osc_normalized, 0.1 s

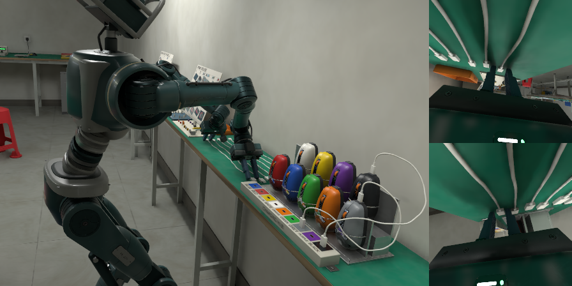R 482 -173 816, -13 -70 -70, 98 -17 -1, 23. L 568 306 816, 13 69 -72, -98 18 0, 21. Base. Camera -306 -1189 1307, 50 82 -28, 86 -50 7

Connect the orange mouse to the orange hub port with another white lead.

[0.000, 0.000, 0.000, 0.000, 0.000, 0.000, 0.59, 0.000, 0.001, -0.005, 0.000, 0.000, 0.000, 0.62, 0.000, 0.000, 0.000]
